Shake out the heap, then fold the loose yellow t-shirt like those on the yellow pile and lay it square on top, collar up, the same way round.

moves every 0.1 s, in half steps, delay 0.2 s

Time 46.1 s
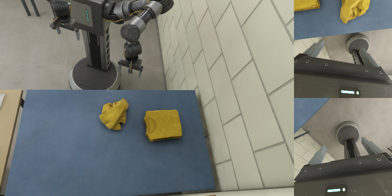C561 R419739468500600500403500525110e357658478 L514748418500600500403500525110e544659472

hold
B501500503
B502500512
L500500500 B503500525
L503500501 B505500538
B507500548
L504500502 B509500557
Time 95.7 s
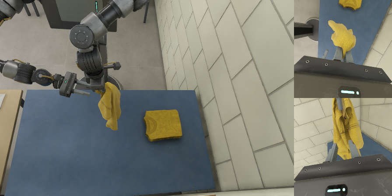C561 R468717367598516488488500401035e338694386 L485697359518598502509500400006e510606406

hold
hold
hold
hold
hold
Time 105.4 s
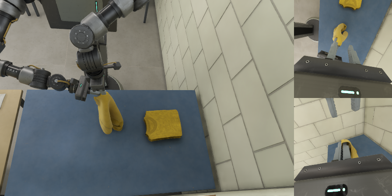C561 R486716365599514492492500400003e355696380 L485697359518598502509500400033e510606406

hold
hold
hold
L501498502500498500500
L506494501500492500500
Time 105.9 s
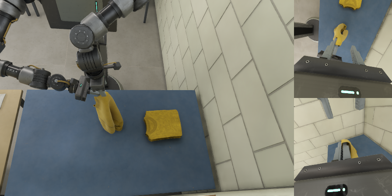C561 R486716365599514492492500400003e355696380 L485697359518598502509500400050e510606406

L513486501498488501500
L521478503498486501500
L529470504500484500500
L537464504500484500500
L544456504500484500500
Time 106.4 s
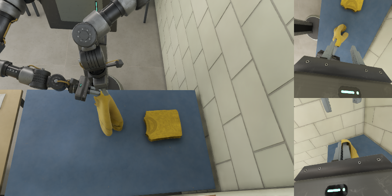C561 R486716364599514492492500400003e355696380 L488694359517598502518499402050e512605407

L550450502500486500500
L556444503500486500500
L558442504502486499500
L547452504502488499500
L524476503
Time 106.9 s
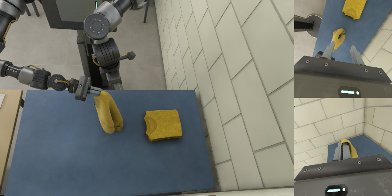C561 R486716364599514492492500400003e355696380 L499683360517599504529499404050e518600412

hold
hold
hold
hold
hold
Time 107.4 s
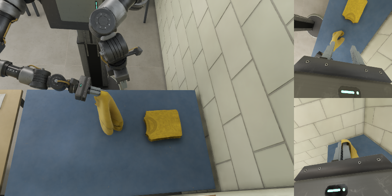C561 R486716364599514492492500400003e355696380 L505677360517598506534500406050e519597415

L503500501
L503502498
hold
hold
hold
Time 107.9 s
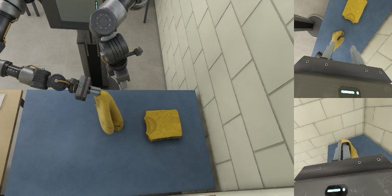C561 R486716365599514492492500400003e355696380 L505677360517598506534500406050e519597415

hold
hold
hold
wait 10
R492488498500500507500 L520502508502484499500
R483478497500498514500 L542506515503468498500
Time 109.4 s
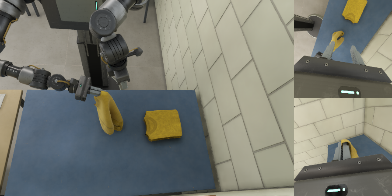C561 R486716364599514492492500400003e355696380 L505677360517598506534500406050e519598415

R482470495501498519500 L555508520503458498500
R483474497501498519500 L554510522505458497500
R483472497501498519500 L551512521505458497500
R481474496501496519500 L548512521505460497500e523504501
R479474497501496519500 L542512519505460497500e521504503
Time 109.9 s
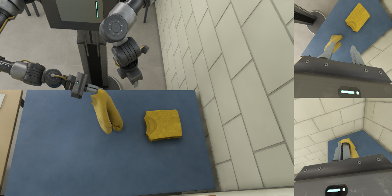C561 R482711364597525493493500400003e353686378 L515679363516598513557501418050e525599414

R479474497501496519500 L541512521505460497500e524508500
R482474498501498519500 L540516519505460497500
R483476497501498519500 L538516520505460497500
R485476496499498520500e506434498 L535518520505458497500e526508499
R485478496501496519500e507436500 L531518517505460497500e523506501
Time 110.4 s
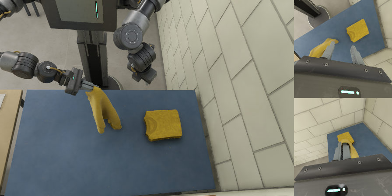C561 R477705363591540496495500400003e352670376 L526682368512597522582502443050e532601414

R484478499501496519500 L525518519505460497500e526512499
R483478500501496519500 L520518518505460497500e533518499
R483478497500498517500 L517520518505460497500e535520498
R485480496500498517500 L514520517505460497500e530514501
R486482497501498519500 L509520516505458497500e527512504
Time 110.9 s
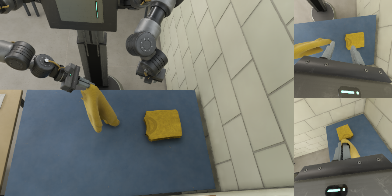C561 R473698362583556499498500400003e354655376 L534687373505595530598501480050e539605414

R484480499501496519500 L503520515506460498500e529514504
R484482499501496519500 L497522517508464504500e532522497
R486482497498498518500 L494522516511468509503
R486484497498498518500 L492524517513468513500
R486484497500498517500 L494524516515470514500
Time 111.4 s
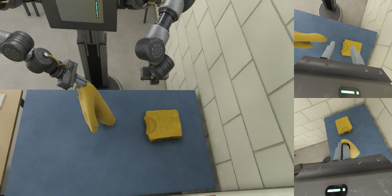C561 R469694361573569501501500400003e357643378 L535693377493593536599502514050e547609414

R485484496500498517500 L494526516515470514500
R486482497500498517500 L491528516513470513500
R486484497498498518500 L490528517513470513500
R486484497497498517500 L490530517513468513500
R487484499499498516500 L490532517515468514500
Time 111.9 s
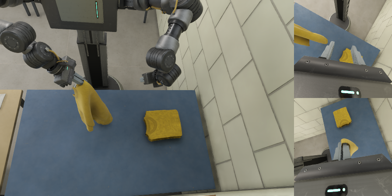C561 R465690361561579501503500400003e362633380 L533700381473586543591509541053e558618413

R487484499500498517500 L489532515513470513503
R488484496500498517500 L487534513513470513500
R488484496500498517500 L487534513513470513500
R486486497500498517500 L489536515515468514500
R487486499498496518500 L487536513515468514500
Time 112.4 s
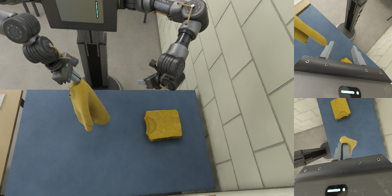C561 R462686360550586501504499400003e368624383 L531707384454578543577511563056e572631416

R487488499498498518500 L486538515513470513500
R489488498498498518500 L483540514513470513500
R489488498499498516500 L482540512513468513503
R488488496499498516500 L482542512513468513500
R488488496500498517500 L481542511513468513500
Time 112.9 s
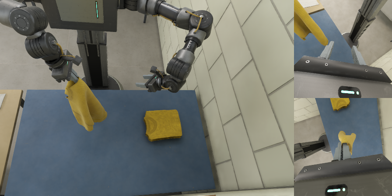C561 R459683359536593502506499400003e376617386 L527717388435566537556509582056e585648424

R489488498498498518500 L479542512515470514500
R490490500498498518500 L479544512513468515500
R490492500499498516500 L481540511511470512500
R494494499500498510500 L487526506507480507500
hold
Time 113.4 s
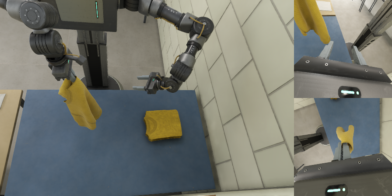C561 R456680358521598501508500400003e386610391 L522729391418553523528502596059e594665435

R496498498
hold
hold
hold
hold
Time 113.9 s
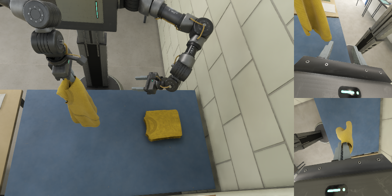C561 R455680358517598501509500400003e389609392 L520731391416550519522500598059e596669439

R503498505
L498500501
hold
hold
hold
